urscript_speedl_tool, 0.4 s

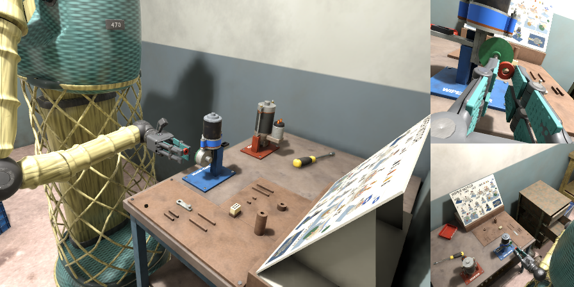R -84 430 797, 75 2 -66, -66 0 -75, 20. Base. Camera 490, 3 43 90, 100 -6 0

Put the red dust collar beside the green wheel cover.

speedl(in_tool([0.002, -0.030, 0.023, -0.01, 0.03, -0.01]), a=5)
rq_move(255)
set_base([0.000, 0.000, 0.000])
